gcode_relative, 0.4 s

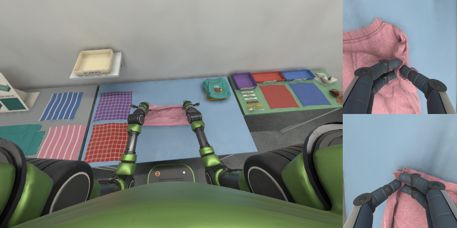R 604 -142 797, 54 -2 -84, -80 -32 -51, 0, tips 0 -6 142, 12 7 144, -12 8 145. L 582 166 823, 50 0 -87, 81 -35 47, 0, tips 0 7 143, 12 -8 144, -12 -8 145. Base. Camera 97 -3 1619, 48 -2 -88, -4 -100 0

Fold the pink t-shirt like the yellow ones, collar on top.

T1 G91 G1 X-1.2 Y0.4 Z-2.5 A0.4 B-1.3 C0.0 S0.0
T2 G91 G1 X-2.8 Y0.0 Z-4.4 A0.2 B-0.7 C0.0 S0.0
